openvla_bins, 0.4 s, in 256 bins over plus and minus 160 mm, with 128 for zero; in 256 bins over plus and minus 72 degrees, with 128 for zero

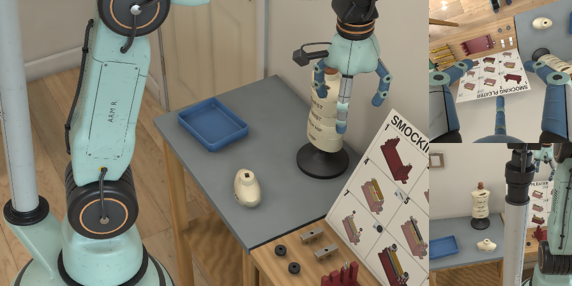R 231 -67 1231, 4 75 66, 30 -64 71, 96, tips 0 -60 147, 47 27 147, -47 27 147. Base. Camera 1206, -4 -75 -67

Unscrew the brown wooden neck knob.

133 92 197 131 172 167 115 128 136 128 118 122 128 138 122 128 128 128 128
